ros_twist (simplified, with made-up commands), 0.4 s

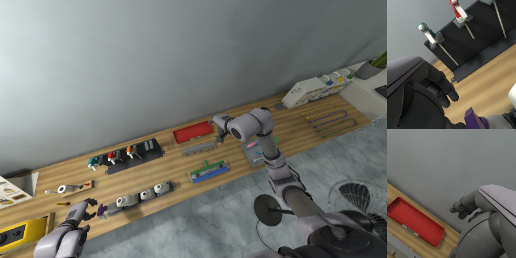R 461 -235 475, 0 0 -100, 100 0 0, 96, tips 15 -12 123, 26 105 124, 5 106 125, -16 106 122, -40 102 103. L 368 488 233, -1 -1 -100, -100 -1 1, 31, tips 15 -23 124, 23 -70 125, 5 -70 125, -11 -40 66, -27 -38 60. Base. Camera 221 -23 1040, 45 -17 -88, -35 -94 0

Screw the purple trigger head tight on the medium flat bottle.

right_twist: {linear: {x: 0.000, y: 0.000, z: 0.000}, angular: {x: 0.00, y: 0.00, z: 0.00}}
right_gripper: {position: 0.096}
right_thumb: {thumb_x: 0.000, thumb_y: 0.000, thumb_z: 0.000}
right_index: {index_x: 0.000, index_y: 0.000, index_z: 0.000}
right_middle: {middle_x: 0.000, middle_y: 0.000, middle_z: 0.000}
right_ring: {ring_x: 0.000, ring_y: 0.000, ring_z: 0.000}
right_little: {little_x: 0.000, little_y: 0.000, little_z: 0.000}
left_twist: {linear: {x: -0.009, y: 0.000, z: 0.001}, angular: {x: 0.01, y: -0.01, z: 1.97}}
left_gripper: {position: 0.031}
left_thumb: {thumb_x: 0.000, thumb_y: 0.000, thumb_z: 0.000}
left_index: {index_x: 0.000, index_y: 0.000, index_z: 0.000}
left_middle: {middle_x: 0.000, middle_y: 0.000, middle_z: 0.000}
left_ring: {ring_x: 0.000, ring_y: 0.000, ring_z: 0.000}
left_little: {little_x: 0.000, little_y: 0.000, little_z: 0.000}
cmd_vel: {linear: {x: 0.000, y: 0.000}, angular: {z: 0.000}}
